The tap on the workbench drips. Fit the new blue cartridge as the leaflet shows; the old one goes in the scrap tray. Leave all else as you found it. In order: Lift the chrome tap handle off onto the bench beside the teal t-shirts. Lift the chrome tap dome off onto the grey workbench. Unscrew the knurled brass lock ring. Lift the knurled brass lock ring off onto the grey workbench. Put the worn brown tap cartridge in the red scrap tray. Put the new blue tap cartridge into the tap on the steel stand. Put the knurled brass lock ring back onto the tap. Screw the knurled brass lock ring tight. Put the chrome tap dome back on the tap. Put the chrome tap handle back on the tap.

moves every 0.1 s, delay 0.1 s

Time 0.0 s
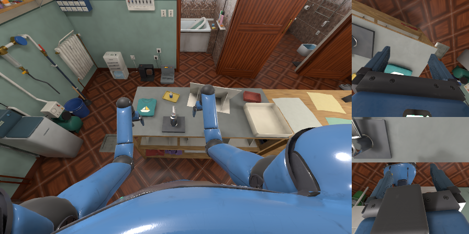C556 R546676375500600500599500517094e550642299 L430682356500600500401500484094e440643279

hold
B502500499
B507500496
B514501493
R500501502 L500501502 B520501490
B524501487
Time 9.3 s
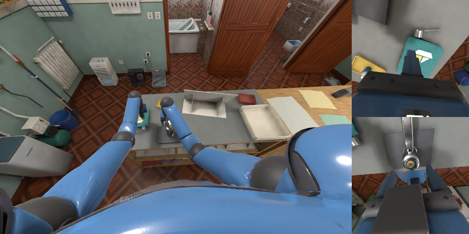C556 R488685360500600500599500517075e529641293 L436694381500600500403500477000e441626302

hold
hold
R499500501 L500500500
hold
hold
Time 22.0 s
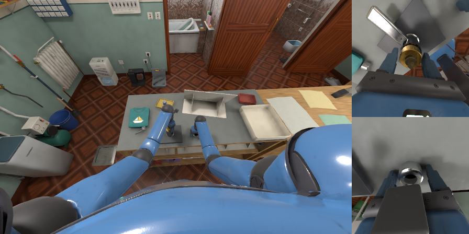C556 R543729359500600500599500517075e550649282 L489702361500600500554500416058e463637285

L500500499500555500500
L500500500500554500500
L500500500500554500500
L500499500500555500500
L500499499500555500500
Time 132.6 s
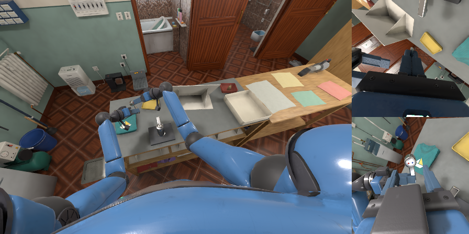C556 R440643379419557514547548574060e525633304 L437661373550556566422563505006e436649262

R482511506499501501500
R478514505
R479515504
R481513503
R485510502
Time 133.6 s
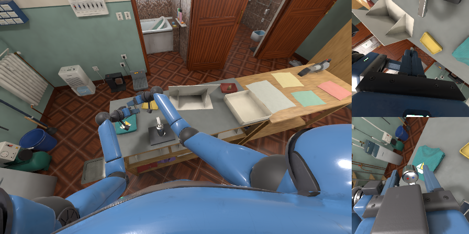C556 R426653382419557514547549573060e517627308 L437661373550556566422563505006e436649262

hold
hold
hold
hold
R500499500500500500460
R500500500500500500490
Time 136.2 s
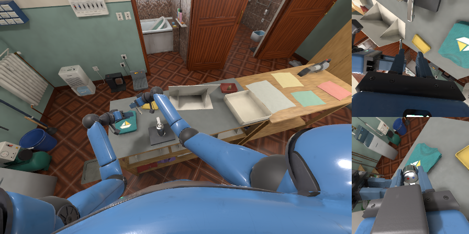C556 R428657380423562511538532587037e517628308 L426661361544568559417556498034e434649260

R512514489519479488500 L481534489483499513500
R512513489518479488500 L480531486483499513500
R513513488517478488500 L478528484483499513500
R513512489516478488500 L476525482482499513500
R514512490516477489500 L475523480482498513500
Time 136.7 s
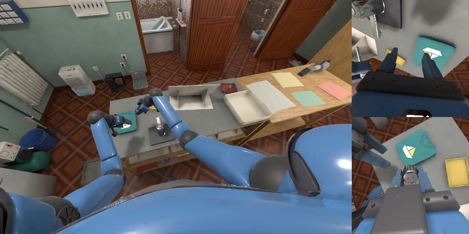C556 R435665373435576506501493600037e518630305 L414679354524591533407531482060e433648265

R515513490515476489500 L474520479481498513500
R516512490514476489500 L476515480482498513500
R517510491514476488500 L479511482485498512500
R518510492513476488500 L485506487489499508500
R519509492512475489500 L494501493
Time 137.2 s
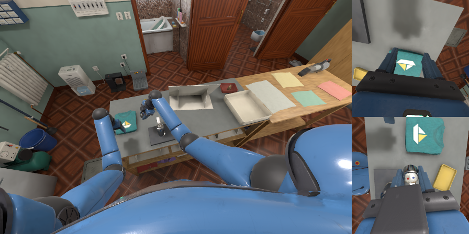C556 R444671368451587503454471584037e518632302 L401688343502600503404502474060e431646269

R519509491511474489500 L499500498499500501500
R520509491510474488500
R520507492509474488500
R520506492508474489500
R521506492507473489500
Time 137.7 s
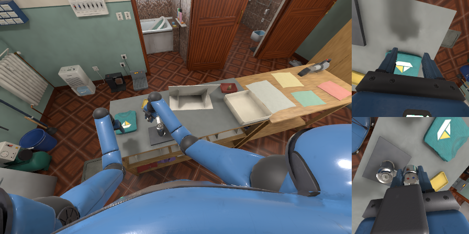C556 R454676364470595501415473545037e519633300 L400688343500600500404500474060e431645271

R522505492506473488500
R522504493504473488500
R522502493503473488500
R521501493502474489500
R519501493501477490500
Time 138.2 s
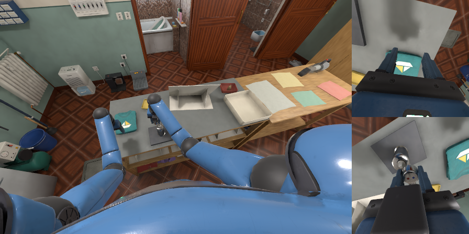C556 R468679359494600500401494489037e519635297 L400688343500600500404500474060e431645271

R513501495500484493500
R505500498
hold
R500499500
hold
R500505500
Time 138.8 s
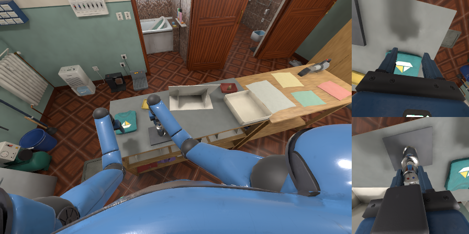C556 R471679358500600499403500475037e519636297 L400688343500600500404500474060e431645270

R500516500
R501521499
R501519500
R500517500501500500500
R500517499
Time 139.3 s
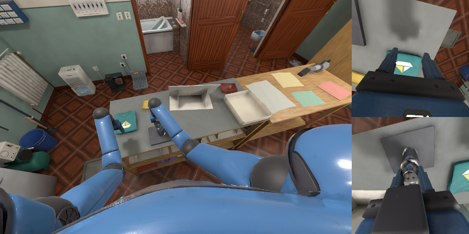C556 R471687359500600500403500475037e520637296 L400688343500600500404500474060e431645270

R501514498
R501514498
hold
hold
R501514498
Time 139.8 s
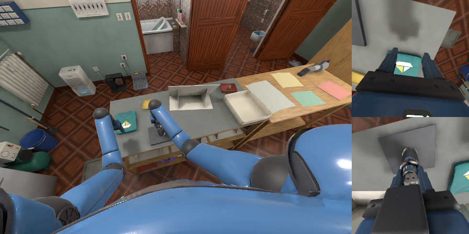C556 R470688360499600501403500475037e520637297 L400688343500600500404500474060e431645271

hold
hold
hold
hold
L498502504
hold
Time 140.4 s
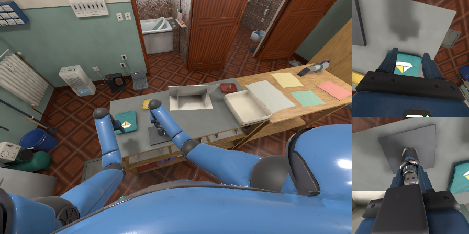C556 R470688360499600501403500475037e519637297 L400688343500600500404500474060e431645272

L498502503
hold
hold
R501506498
R501499498
R501497498
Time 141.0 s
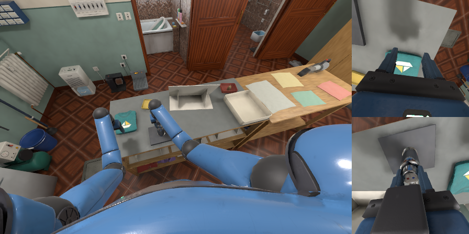C556 R471688359499600501403500475037e520637296 L400688343500600500404500474060e431645271

hold
hold
hold
hold
L501499499
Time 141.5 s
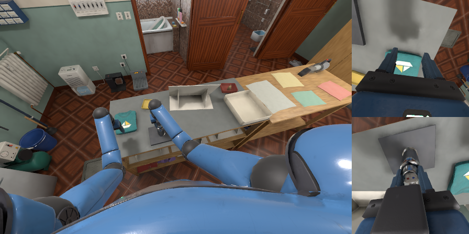C556 R471688358500600500403500475037e520637295 L400688343500600500404500474060e431645271

L502499497
L502498496
hold
L501499498
hold
hold
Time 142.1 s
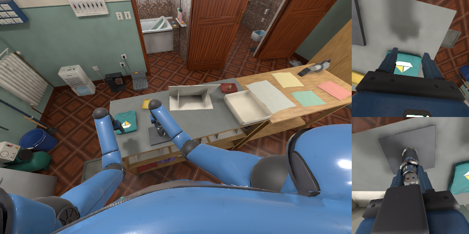C556 R471688358500600500403500475037e520637295 L401688342500600500404500474060e432645270

R501500498
R501503498
hold
R501503499499500500523
hold
hold
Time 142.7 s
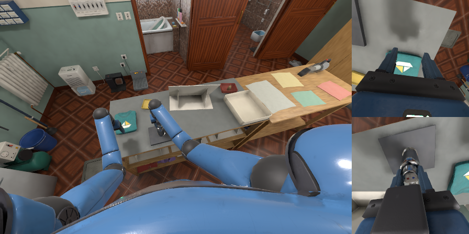C556 R471688359500600500403500475037e520637296 L401688342500600500404500474060e431646270

hold
R500500500500500500500
hold
R500496499
R500482499 L500500500
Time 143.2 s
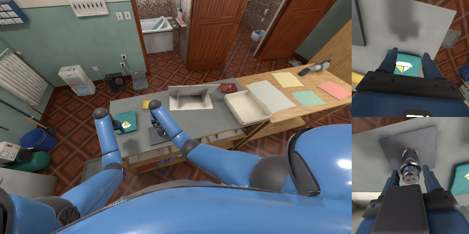C556 R471689358500600500403500475060e520637295 L401688342500600500404500474060e431646270

R501468501
R509467508500502500500
R520475515500503500500
R531487522500504500500
R538496525500506500500
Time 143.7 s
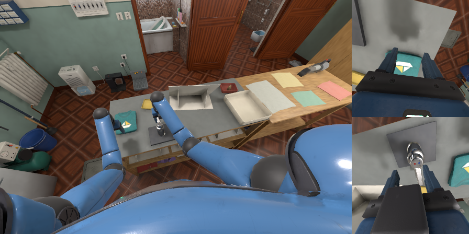C556 R477675363500600500402500478060e521636298 L401688342500600500404500474060e432645271

R542503522500506500500
R544507515500506499500
R546510506500507499500
R546512499500507500500
R546513492500506500500
